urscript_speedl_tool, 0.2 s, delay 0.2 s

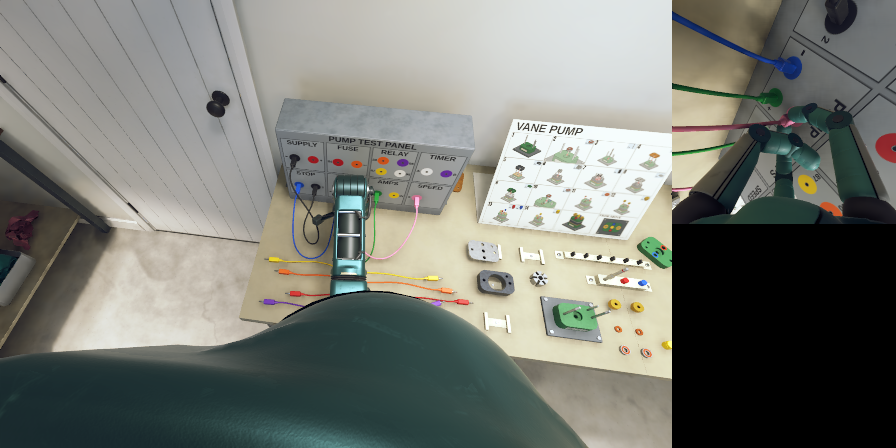R 51 735 511, 12 63 77, 9 -78 62, 20, tips 0 29 104, 13 7 149, -10 6 148. Base. Head 18 61. Camera 1688, 0 87 49, 100 0 0

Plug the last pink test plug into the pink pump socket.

speedl(in_tool([0.000, 0.000, 0.000, 0.00, 0.00, 0.00]), a=5)
rq_move(206)
set_thumb([0.000, 0.000, 0.000])
set_index([0.133, 0.077, 0.047])
set_middle([-0.122, 0.071, 0.041])
set_base([0.000, 0.000, 0.00])
set_head([0.00, 0.00])
